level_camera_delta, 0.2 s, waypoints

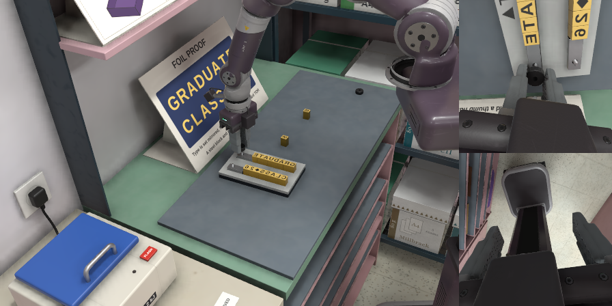R 641 630 1118, 0 100 0, 100 0 -2, 94. L -28 852 1128, 0 100 0, -71 0 -70, 23. Base. Camera 1783, -4 61 79, 100 7 0

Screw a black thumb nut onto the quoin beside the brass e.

R500500500 L501502500500500500477 B500500500
